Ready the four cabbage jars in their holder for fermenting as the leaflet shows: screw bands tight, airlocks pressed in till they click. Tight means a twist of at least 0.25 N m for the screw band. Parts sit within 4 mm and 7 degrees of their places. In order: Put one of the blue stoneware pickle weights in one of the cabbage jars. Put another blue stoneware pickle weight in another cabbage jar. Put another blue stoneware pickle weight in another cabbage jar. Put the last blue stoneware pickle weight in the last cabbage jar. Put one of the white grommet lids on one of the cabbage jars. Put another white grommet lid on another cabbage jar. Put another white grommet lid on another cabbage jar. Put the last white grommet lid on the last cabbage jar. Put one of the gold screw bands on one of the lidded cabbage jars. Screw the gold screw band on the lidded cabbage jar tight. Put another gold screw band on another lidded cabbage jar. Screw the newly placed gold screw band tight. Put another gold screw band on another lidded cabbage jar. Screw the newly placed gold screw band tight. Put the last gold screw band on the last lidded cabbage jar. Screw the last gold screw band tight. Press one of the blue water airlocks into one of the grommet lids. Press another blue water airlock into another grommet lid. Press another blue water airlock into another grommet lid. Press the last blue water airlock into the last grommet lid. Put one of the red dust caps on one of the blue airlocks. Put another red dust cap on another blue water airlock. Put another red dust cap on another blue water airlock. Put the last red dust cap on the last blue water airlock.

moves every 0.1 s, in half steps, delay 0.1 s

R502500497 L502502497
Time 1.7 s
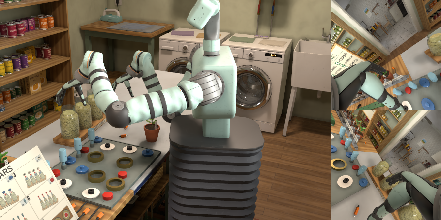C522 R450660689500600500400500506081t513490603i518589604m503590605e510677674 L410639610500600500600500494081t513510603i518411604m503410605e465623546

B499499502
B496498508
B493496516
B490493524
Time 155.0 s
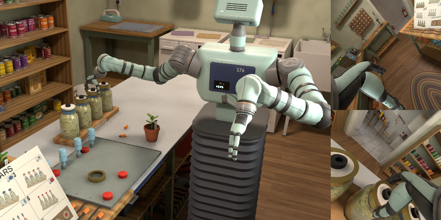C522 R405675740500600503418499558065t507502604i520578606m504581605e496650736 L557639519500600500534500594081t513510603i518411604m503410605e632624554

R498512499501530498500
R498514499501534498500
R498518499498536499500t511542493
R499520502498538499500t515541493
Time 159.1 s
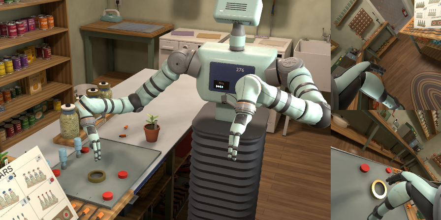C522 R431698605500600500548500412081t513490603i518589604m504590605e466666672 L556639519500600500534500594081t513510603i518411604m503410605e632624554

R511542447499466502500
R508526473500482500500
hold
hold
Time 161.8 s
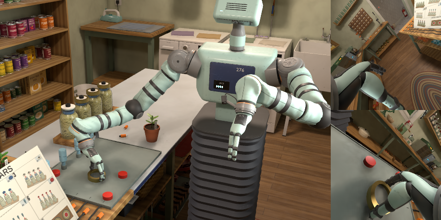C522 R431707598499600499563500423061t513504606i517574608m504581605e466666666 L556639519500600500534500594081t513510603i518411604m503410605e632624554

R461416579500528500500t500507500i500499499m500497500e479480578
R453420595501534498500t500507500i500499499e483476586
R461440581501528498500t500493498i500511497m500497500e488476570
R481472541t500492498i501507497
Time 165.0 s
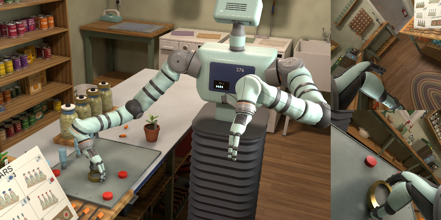C522 R433714596500600500566500425070t513498604i518581605m503580605e467667661 L556639519500600500534500594081t513510603i518411604m503410605e632624554

Rt500512501i500493501m500498500
Rt500518501i500489501m500495500
Rt501519500i499489501m500493500
R502496501i499488501
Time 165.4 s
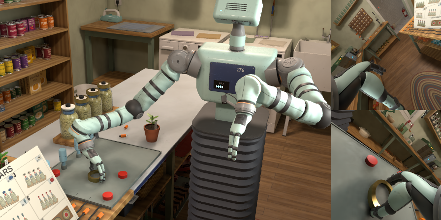C522 R433714597500600500566500425067t513500605i518580606m503580605e467667662 L556639519500600500534500594081t513510603i518411604m503410605e632624554

R494470513500506500500
R485442532500512500500
R470428560500520500500m501493500
R457422586500530500500
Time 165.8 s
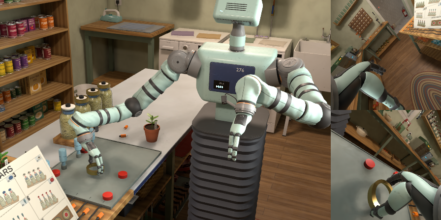C522 R429703604499600500559500419067t513501605i518580606m503580605e465665671 L556639519500600500534500594081t513510603i518411604m503410605e632624554

R452424597498534499500e487476587
R449426600498536499500e488470583
R448428602501536498500e490464581
R448430602501536498500e492460575
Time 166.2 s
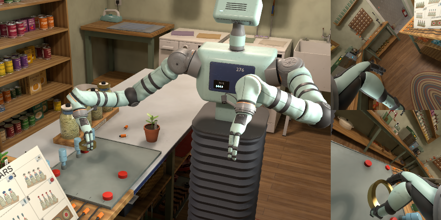C522 R417686626499600500536500407067t513501605i518580606m503580605e462659690 L556639519500600500534500594081t513510603i518411604m503410605e633624554

R447432603501536498500e495458570
R447434606500538500500e498458564
R446438607500538500500e500458558
R443440608502538501500e499456550
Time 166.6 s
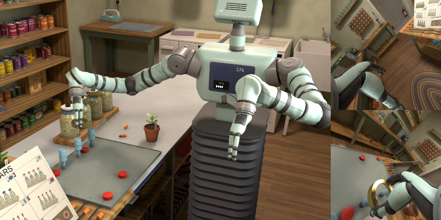C522 R405672649500600499508499400067t513501605i518580606m503580605e461650704 L556639519500600500534500594081t513510603i518411604m503410605e633624554

R443446608503540500500e498456542
R442454612503540500500e498458534
R442472615502540501500e499468524
R446494607502540501500
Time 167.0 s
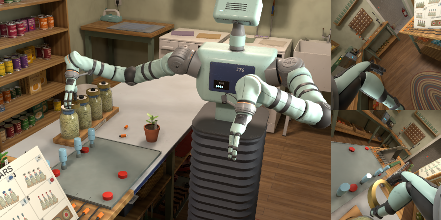C522 R392662673500600499478499402067t513501605i518580606m503580605e461641711 L556639519500600500534500594081t513510603i518411604m503410605e633624554

R461526576502528501500
R479548539502514501500
R493536515502506501500
R500514503
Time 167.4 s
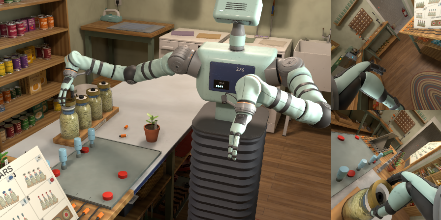C522 R386668684500600499465499406067t513501605i518580606m503580605e461642711 L556639519500600500534500594081t513510603i518411604m503410605e633624554

hold
hold
hold
R501502498
R503504500
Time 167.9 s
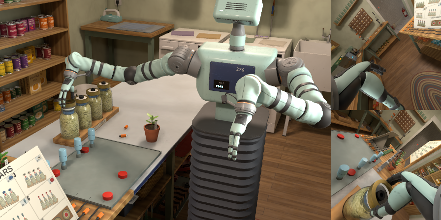C522 R386669684500600500465500406067t513501605i518580606m503580605e461643711 L556639519500600500534500594081t513510603i518411604m503410605e633624554

R503508500
R501510498
R501510498
R501508498
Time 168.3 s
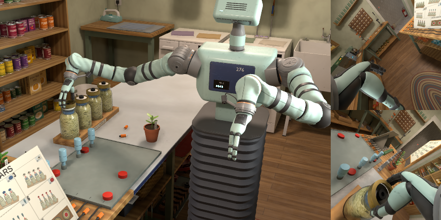C522 R386670684500600500465500406067t513501605i518580606m503580605e462643711 L556639519500600500534500594081t513510603i518411604m503410605e633624554

R501506498
R503506500
R503508500
R501508498
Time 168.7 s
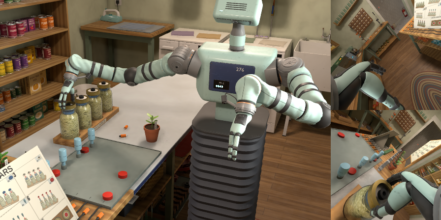C522 R386672685500600500465500406067t513501605i518580606m503580605e462644711 L556639519500600500534500594081t513510603i518411604m503410605e633624554

R501506498
hold
hold
R501504498500520500500
R501506498500544500500
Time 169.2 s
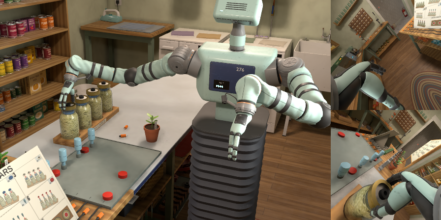C522 R386673684500600500463500407067t513500605i518580606m503580605e463645712 L556639519500600500534500594081t513510603i518411604m503410605e633624554

R501506498500570500500e539536521
R501506498500592500500
R501506498500602500500e537534514
R501506498500604500500
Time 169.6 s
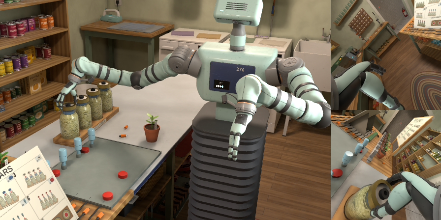C522 R386673684500600500418500442067t513501605i518580606m504580605e471652716 L557639519500600500534500594081t513510603i518411604m503410605e633624554

R500506497500604500500e507522485
R500504497502604501500
R500504497502604501500
R498506499500604500500
